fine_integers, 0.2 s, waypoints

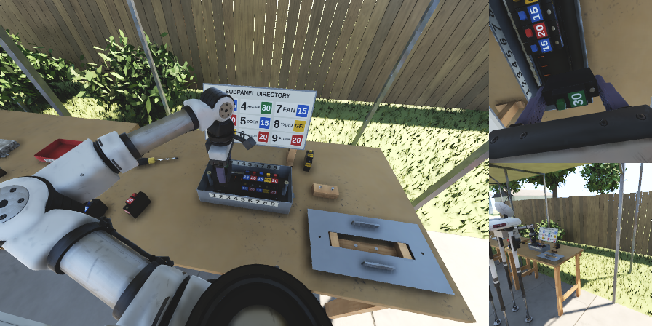R 622 146 155, -1 -1 -100, -100 -3 1, 75. Base. Head 10 46. Camera 250 14 584, 69 12 -72, 18 -98 0
62191,14557,15478,22448,-21803,18,7518,0,0,0,1798,7992

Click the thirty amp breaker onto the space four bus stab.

66350,11248,10478,22757,-21637,82,6540,31,-10,-4,1680,7971
